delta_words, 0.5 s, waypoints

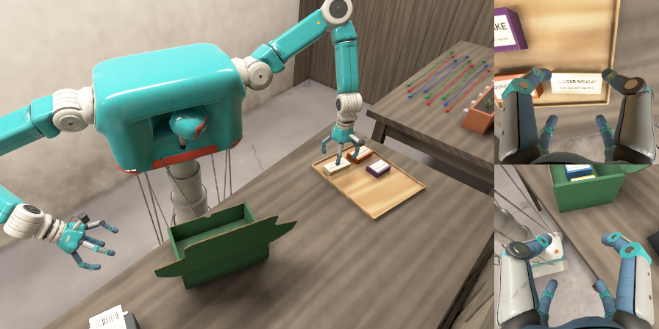R -414 805 540, 70 71 10, -38 49 -78, 91, tips 0 -52 123, 53 0 123, 0 53 123, -53 0 123. L 329 813 947, 2 100 -1, -28 -1 -96, 92, tips 0 53 123, 53 0 123, 0 -53 123, -53 0 123. Base. Camera 1676, -1 67 74, 100 2 0

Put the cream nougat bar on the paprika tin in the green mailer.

R right 0t500500500i501500500m500500500r500500500 L left 1 down 65 away 2 cw 1 open 1t500500500i500500500m500500500r500500500 B500500500
